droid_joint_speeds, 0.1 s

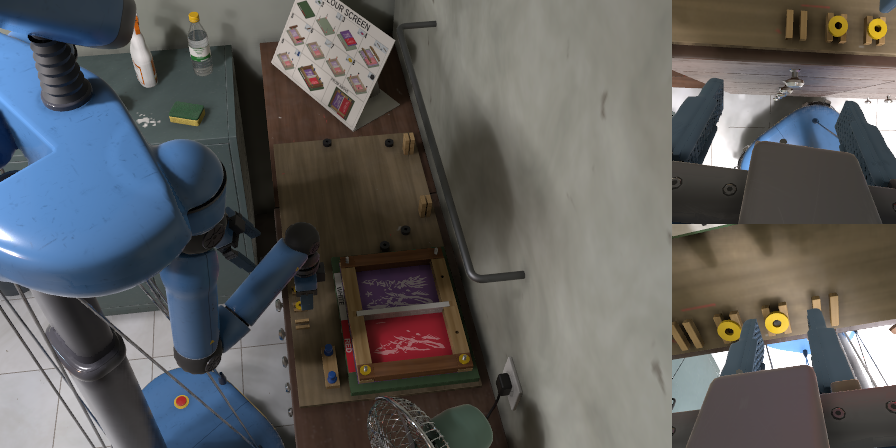R joints -4 -15 123 0 -108 42, 335 -201 71, 0 -1 -100, -62 -79 1, 38. L joints -45 -22 128 0 -71 0, 320 -24 107, 40 -40 -82, -71 -70 -1, 94. Torso joints 827. Base. Camera -308 -947 1547, 45 45 -77, 71 -71 0

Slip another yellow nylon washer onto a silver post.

[-0.10, -0.04, 0.04, 0.00, 0.00, 0.10, 0.60, 0.00, 0.00, 0.00, 0.00, 0.00, 0.00, 0.00, 0.000, 0.000, 0.000, 0.00]
